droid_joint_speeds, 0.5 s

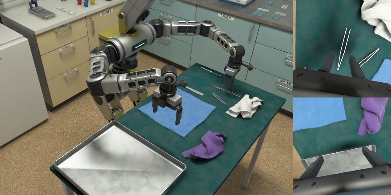R joints 102 47 -86 84 97 -103 -51, 494 -271 182, 0 0 -100, 100 -2 0, 110. L joints 89 45 -91 76 90 -89 34, 530 291 60, -1 0 -100, 7 -100 0, 42. Torso joints 364. Base. Camera 1016 -1039 1003, -50 61 -62, 77 64 1

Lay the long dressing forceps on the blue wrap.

[0.00, 0.00, 0.00, 0.00, 0.00, 0.00, 0.00, 0.00, -0.08, -0.03, -0.09, -0.06, -0.02, 0.15, -0.02, 0.61, -0.001, 0.000, 0.000, 0.000]
